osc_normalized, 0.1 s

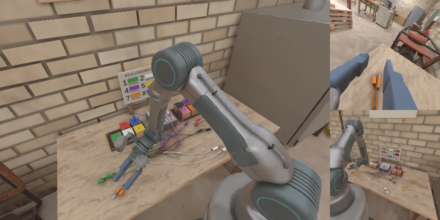R 430 340 118, -20 88 -44, 95 28 12, 41. Base. Camera 45 324 760, 66 -40 -64, -54 -84 -3

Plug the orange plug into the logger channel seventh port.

[0.006, 0.012, -0.076, 0.025, 0.014, 0.097, 0.09, 0.000, 0.000, 0.000]
